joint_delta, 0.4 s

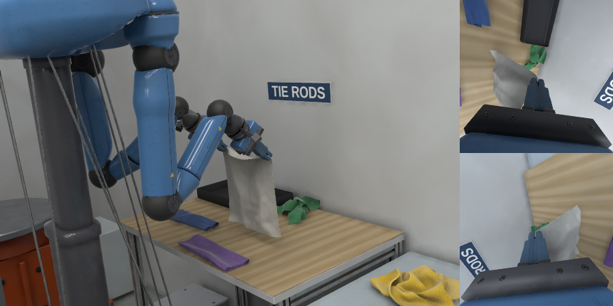R joints -13 -13 145 -9 -88 -80, 450 -165 1174, 71 0 -71, -71 0 -71, 2. L joints -35 -5 138 -24 -93 -65, 452 64 1175, 71 0 -71, 71 0 71, 3. Torso joints 846. Base. Camera -588 -1380 1544, 58 78 -22, 79 -61 -9

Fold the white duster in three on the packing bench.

R484443518480569519498 L470453517466547534497 B500500500
